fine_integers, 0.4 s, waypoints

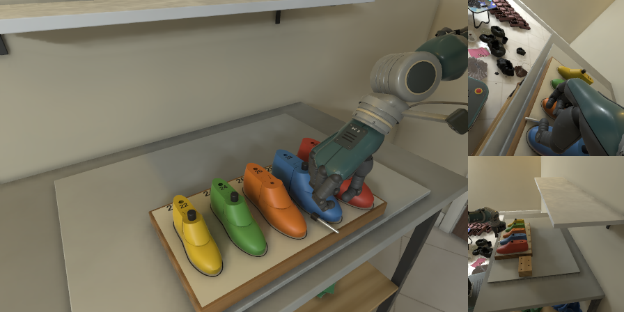R 321 -142 899, 0 0 -100, 23 97 0, 10, tips 17 29 107, 18 64 108, 6 43 74, -10 40 66, -21 39 60. Base. Camera 167 221 1226, 63 -56 -54, -67 -74 -1
32105,-14198,89871,3576,31206,-24,982,1743,2898,10689,1752,6432,10792,621,4327,7416,-992,3996,6608,-2146,3895,5967,0,0,0

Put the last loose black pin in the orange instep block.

32315,-13629,84104,4604,31062,-39,986,1746,2889,10692,1710,6431,10791,621,4340,7458,-1026,4006,6543,-2082,3897,5902,4,16,3
